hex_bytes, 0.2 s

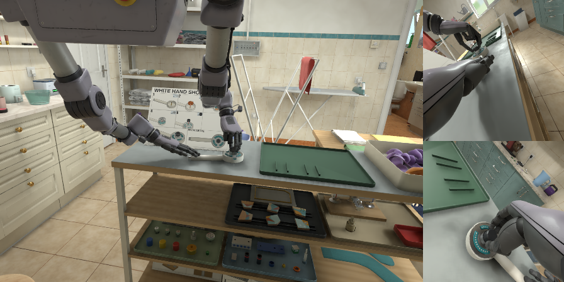R 109 398 1068, 0 100 1, 34 1 -94, 25, tips 13 25 124, 22 66 126, 5 65 125, -12 43 56, -28 41 50. L -141 467 1028, 21 98 -5, -97 21 -11, 30, tips 55 -104 74, 30 -143 97, 5 -154 102, -20 -144 98, -44 -120 89. Base. Camera 459, 1 33 94, 100 -3 0

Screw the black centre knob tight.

7FC7FC8007F880E725BBE8027EF80180180E80180080F802800800800800800800800800800800800800D958008008008008008008008107FD800800800800800800800800800
